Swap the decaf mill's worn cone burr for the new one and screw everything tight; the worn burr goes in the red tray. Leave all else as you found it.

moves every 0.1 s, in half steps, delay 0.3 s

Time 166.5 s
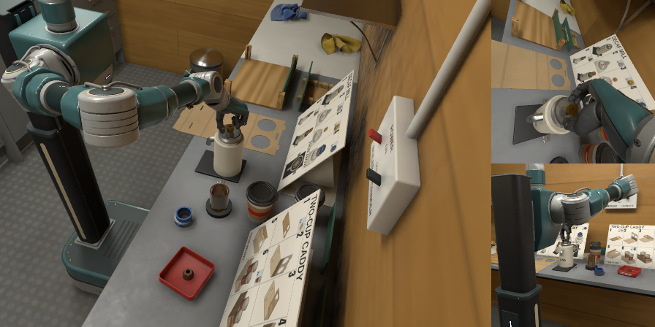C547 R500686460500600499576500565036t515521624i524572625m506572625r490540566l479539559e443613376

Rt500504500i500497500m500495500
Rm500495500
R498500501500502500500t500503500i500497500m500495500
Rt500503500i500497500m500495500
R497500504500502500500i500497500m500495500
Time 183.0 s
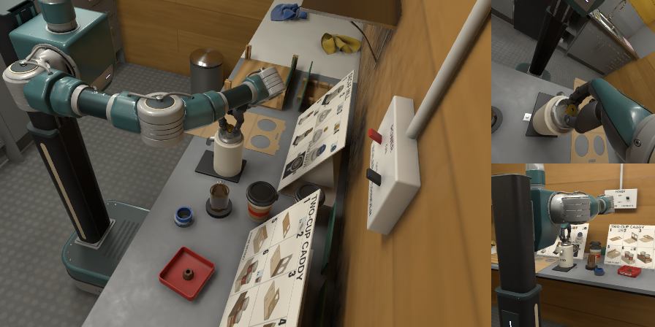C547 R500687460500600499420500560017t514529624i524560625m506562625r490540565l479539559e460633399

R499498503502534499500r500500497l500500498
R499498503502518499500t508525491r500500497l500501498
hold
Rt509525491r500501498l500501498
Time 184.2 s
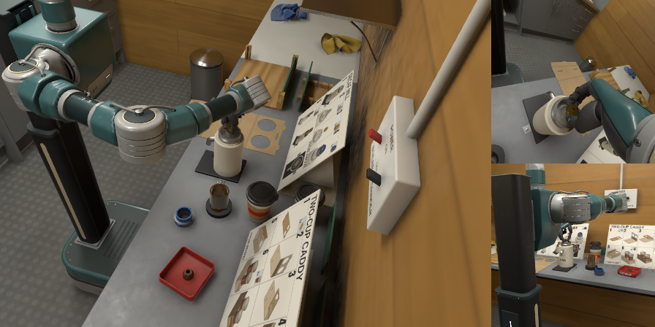C547 R500687460500600500465500594015t512530623i524559625m507561625r490542556l478542551e453631384

hold
Rt512526490m498483492
hold
hold
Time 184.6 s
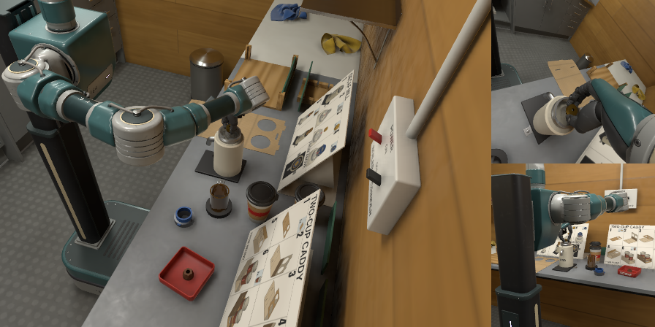C547 R500687460499600500469500595015t512530623i524559625m507561626r490543556l478542551e452630383

R497498504499518498500i497489496m501486493
R497498504499532498500
R497498504500528500500
R499498503500518500500
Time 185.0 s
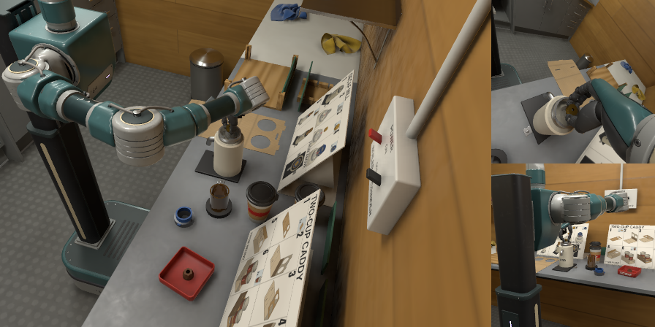C547 R500687460499600500470500595014t513530623i524559625m504560625r490543556l478542551e452630383

Rt511526490m499484492
hold
hold
hold
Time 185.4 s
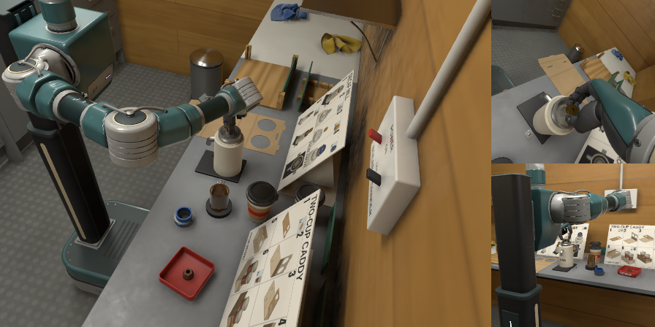C547 R500687460500600500486500599015t513530624i524559625m507561625r490543556l478542551e450628379

R497500502
hold
Rt512526490i497487495
hold
R496500502498504501500
R494500501498518501500
R494500501500530500500
R494500501500528500500
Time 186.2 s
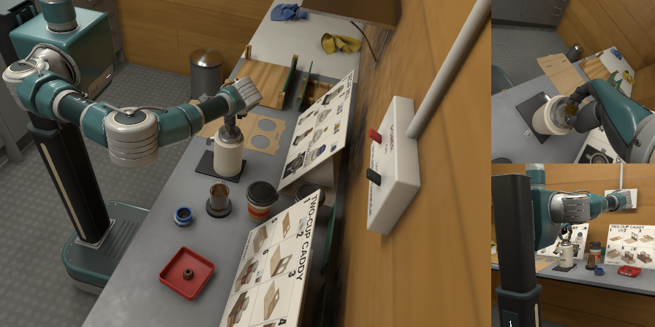C547 R501687460500600500487500599016t514530624i523560625m508560625r490543556l478542551e450628379

R495500503500518500500
hold
Rt515527489
hold
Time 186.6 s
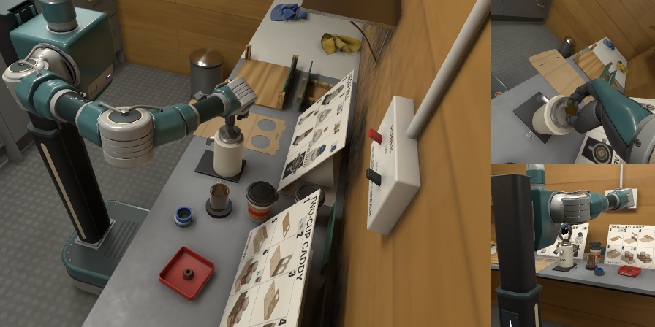C547 R501687460500600500502500600015t513530624i523560625m508561625r490543556l478542551e448626377

hold
Ri498488495m497483491
hold
hold
Rt509514496i499494498m499492496
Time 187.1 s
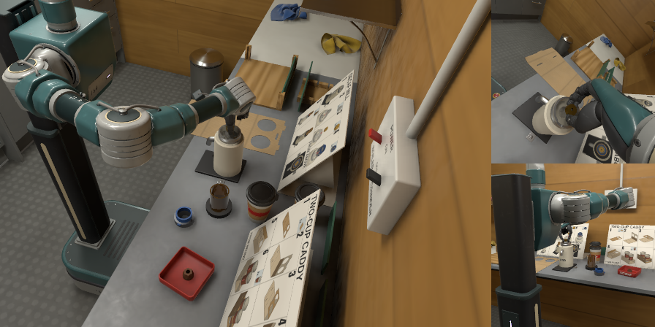C547 R501687460500600500505500600015t512530624i523560625m508560625r490543556l478542551e447625377

Rt500499500i500500501m501500500
Ri500501500m501501500
R496496500t501499500i500501500m501502500
R496476500t501499500i500502500m500502500
R494456494t501498500i500503500m500502500
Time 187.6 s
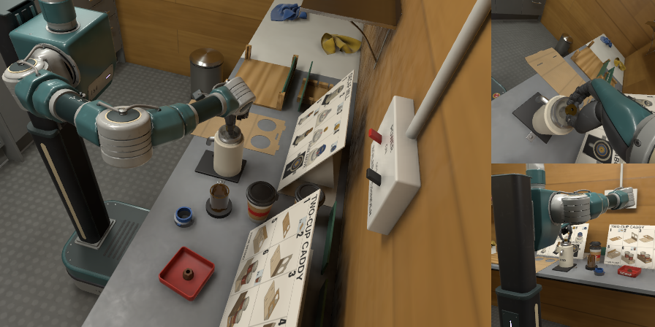C547 R501687460500600500505500600017t512529624i523561625m507561625r490543556l478542551e447625377

R477456462500492500500t502492500i500509500m500509499r500498504l500499503
R455470427500482500500t502488501i500514500m500514500
R440486403500476500500t502485500i500517500m499517500r500498507l501498506
R436496396500472500500t501484500i500517500m499516500l501499503e432510439
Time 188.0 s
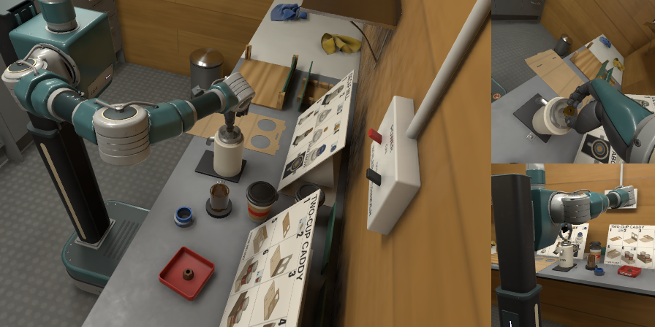C547 R500682459500600500506500600022t512527624i524563625m507564625r490543556l478542551e446623376

R435502394499472503500t501483500i500517500m499516500r500500504l500500503
R435502394499472503500t501489500r500500502l500500502
R434504393499472503500m500506500r500500502
R435512394498472501500i500502500m500502500r500500502
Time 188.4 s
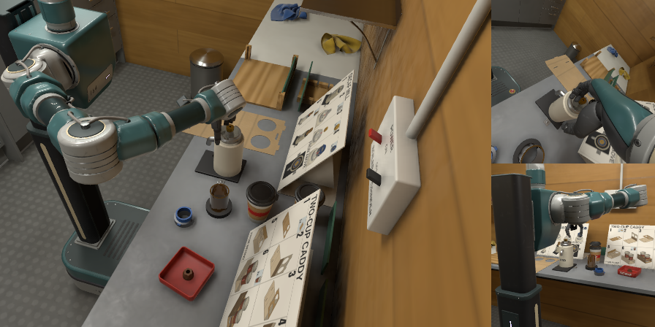C547 R489678440501600500490500600057t514510624i524582626m507583625r490540563l478540556e434624363

R441538405498474501500l501500501
R450568422499474503500
R468598451499480503500
R485616476498486501500l500499501e504538500
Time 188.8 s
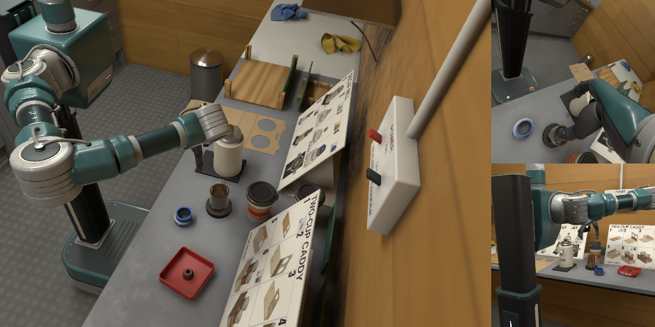C547 R476679417500600500471500596079t515500624i524594626m506594625r490540565l478540558e418627353

R493620495498490501500e515536506
R496610500500492500500
R497584502
R496556502499498498500
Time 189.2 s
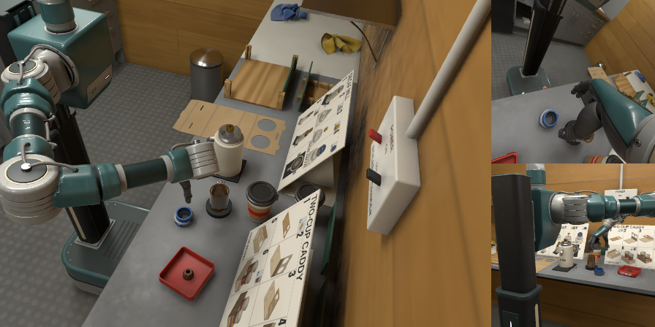C547 R470695405500600500459500591080t515499624i524594626m506594625r490541566l479540559e413635350

R497528504
R499508503
hold
hold
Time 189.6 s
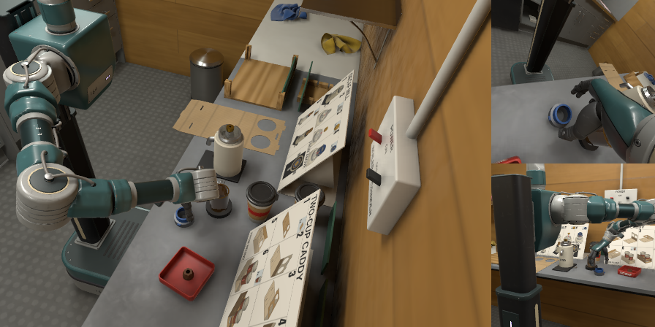C547 R469716405499600500454500589080t515499624i524594626m506594625r490541566l478539560e416642351

hold
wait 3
R499516503500502500500t500504500i500498500m500497500
R500532500t500510500i500493500m500492500
R500536500500502500500t500513500i500489500m500488500
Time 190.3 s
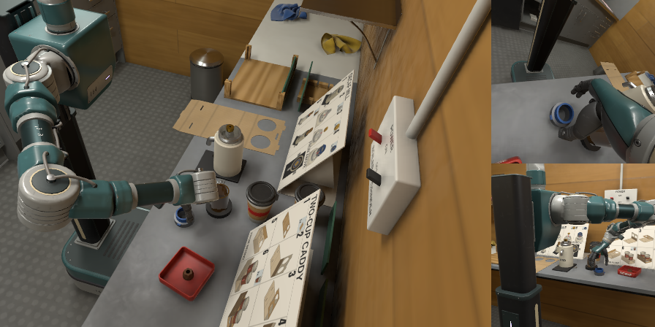C547 R469718405500600500454500589080t515499624i524594626m506594625r490541566l478539560e416642351

R500528500t500513500i500489500m500488500
Rt500511500i500489500m500488500
R497504504t500510500i500489500m500488500
Rt500509500i500488500m500488500
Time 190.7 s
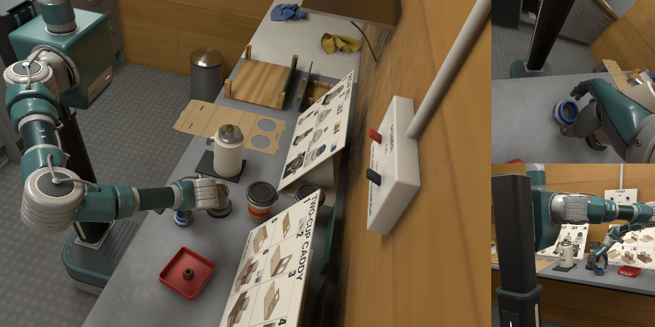C547 R470723404500600500455500589063t515508624i524587626m506586625r490541566l478539560e417645352

Rt500501500i500500499m500499499
Rt500508499i500500499m500497498r500500498l501501498
R500500500t501516497i499497499m499495497r500500497
Rt501516497i499494499m499493498r500500497l501500497
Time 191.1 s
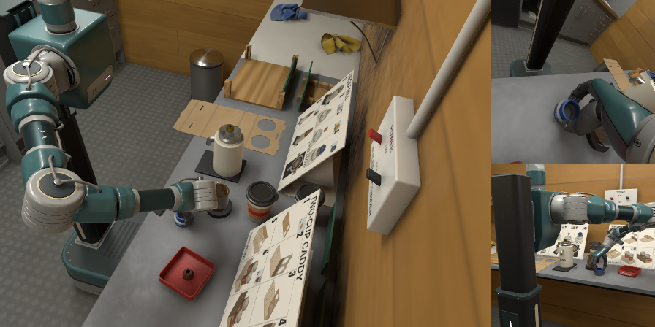C547 R469725405500600500455500589042t515516625i524574626m507574626r490541566l478539560e417646352

Rt501517497i499491499m500489498r500500497l501500497
Rr500500497
Rm500489497r500500497l500500498
Rt500514497i499493499m500491497r500500497l500500498
Rt500512498i500495499m500492498l500500498
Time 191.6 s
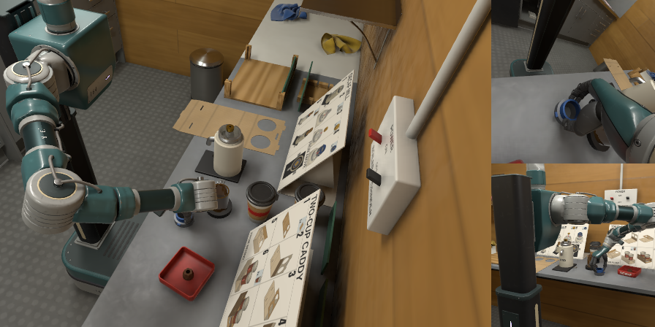C547 R470726404500600500455500589041t516519624i523574625m506575625r490540563l479539556e417646352

Rr500501497l500501498
Rl500501498
Ri499495499
hold
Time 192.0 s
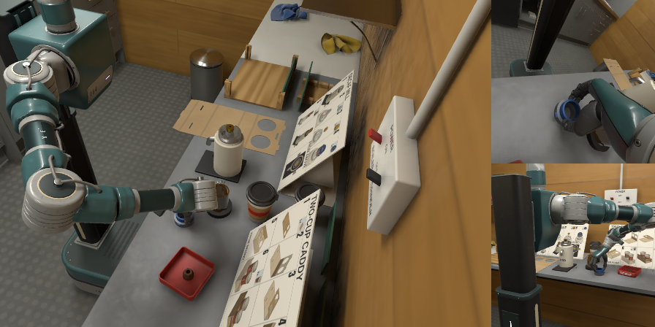C547 R470726405500600500455500589041t516518624i524573625m506575625r490540559l479540554e417646352

R501498502r500501499l500501499
hold
R499498503
Rr499501499
R499488503t500515497i499494499m500491498
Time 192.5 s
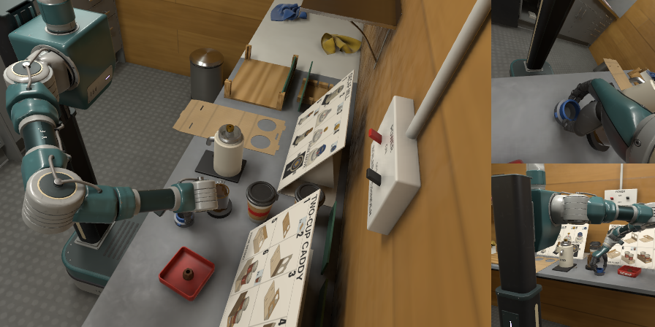C547 R470726404500600500455500589041t516518624i524574625m507575626r490541557l478541551e417646352

R499466503t500517497i499493499
R499438503t500518497m499490497
R499410503t500512498i500495499m499492498r500501500
R499392503t500514497i499494499m500491497
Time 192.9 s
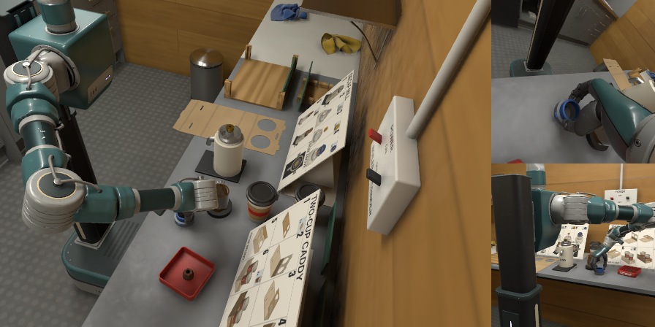C547 R470724404500600500455500589041t516518624i524573625m507575626r490543556l478542551e417645352

R499382503t500516497m500490497e485454494
R503380505t501518497i499493499e492452498
R508380514500498500500e505454504
R516390532e520458512
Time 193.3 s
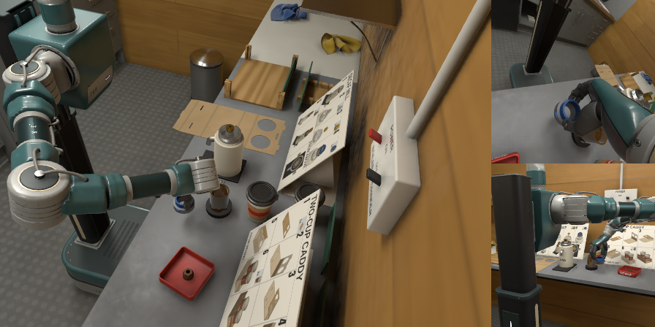C547 R470705404500600500455500589041t515518624i524573625m506575626r490543556l478542551e414639350

R530402554501498502500
R543428577501496502500
R552458594498496501500
R557480603500496500500
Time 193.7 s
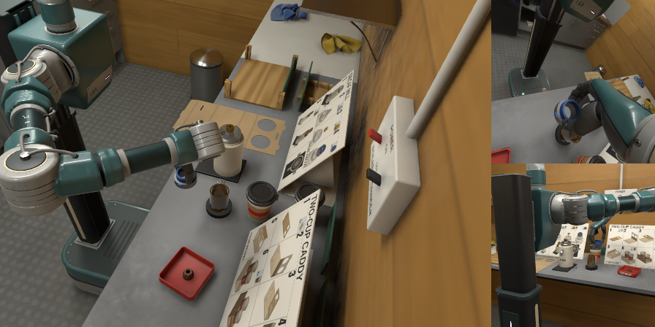C547 R472681409500600500454500589040t516519625i524573625m506575626r490543556l478542551e414629351

R558494605500496500500
R558500605
R558502605499496498500
R555502604501496497500
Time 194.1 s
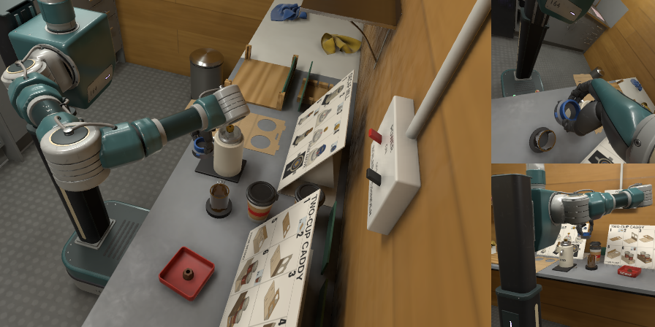C547 R483673429499600500451499587040t516519625i524573625m506575626r490543556l478542551e430624361

R552502599501496497500
R544506579
R528514551
R512516525
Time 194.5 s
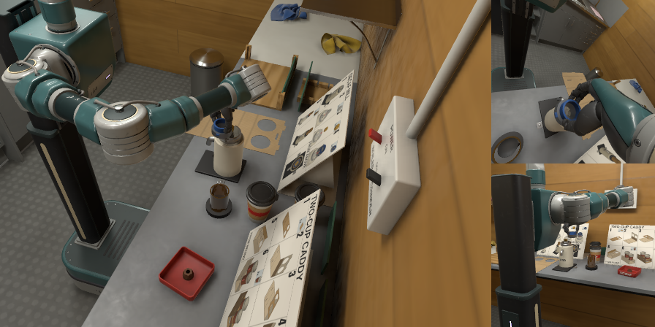C547 R495673450499600500449500586040t516519625i524573625m506575626r490543556l478542551e447624377

hold
hold
Rt500517496
hold
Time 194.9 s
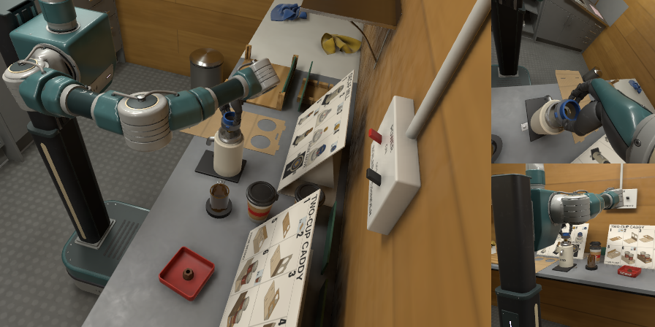C547 R500676460499600500448500586040t516519625i524573625m506575626r490543556l478542551e455625388

hold
hold
hold
R497502504500494500500
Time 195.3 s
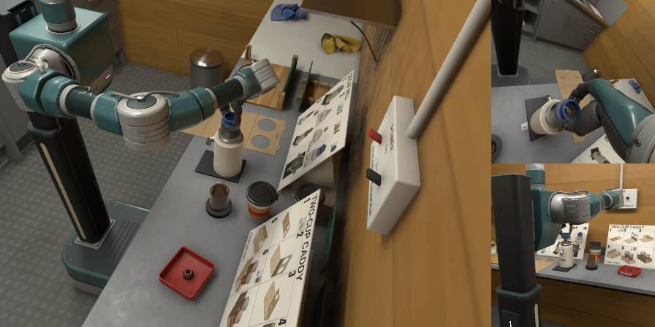C547 R500676460500600500449500586040t515519624i524573625m506575626r490543556l478542551e455626388

R497506504500492500500
R498518505500494500500
R497528504
R497532504e505512504
R498526501
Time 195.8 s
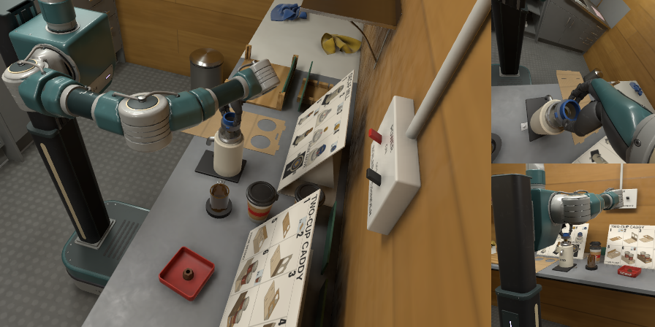C547 R500677460500600500446500584040t515518624i524573625m506575626r490543556l478542551e455626389

R497514504
hold
hold
hold
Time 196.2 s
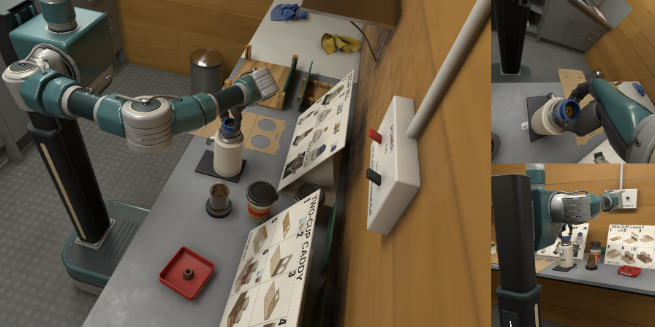C547 R500683460500600500445500583040t516518624i524573625m506574626r490543556l478542551e456628389

R499502503
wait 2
R499512503
R499520503
R500524504t498518497m500491498
R500520504
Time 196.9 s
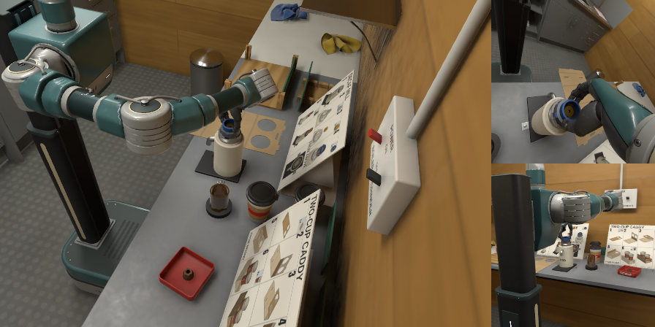C547 R500683460500600500445500583040t516518624i524573625m506574625r490543556l478542551e456629389

hold
hold
R499502503
hold
